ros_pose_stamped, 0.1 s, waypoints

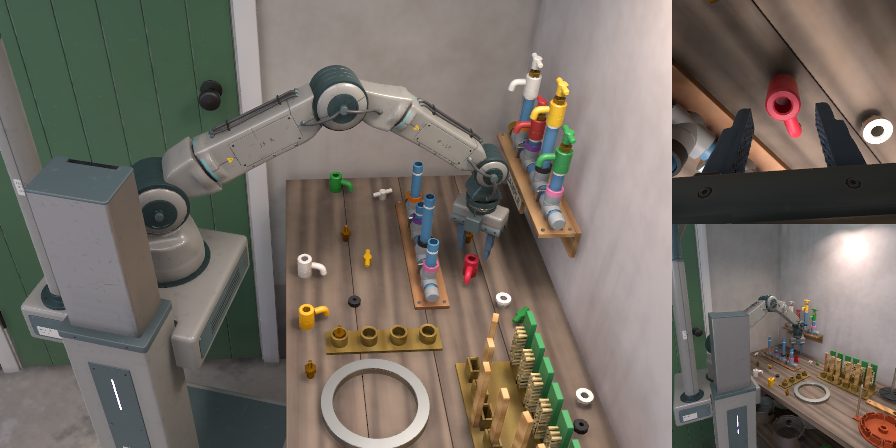R 327 -595 838, 0 -1 -100, -31 -95 0, 49. Base. Camera -893 -564 1898, 75 17 -64, 23 -97 1
pose: {position: {x: 0.3272, y: -0.5950, z: 0.8380}, orientation: {x: 0.988, y: -0.156, z: 0.002, w: 0.003}}
gripper: {position: 0.0488}
base: {forward: 0.0000, left: 0.0000, turn_left: 0.000}

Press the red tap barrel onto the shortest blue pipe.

pose: {position: {x: 0.3271, y: -0.5946, z: 0.8384}, orientation: {x: 0.988, y: -0.157, z: 0.002, w: 0.004}}
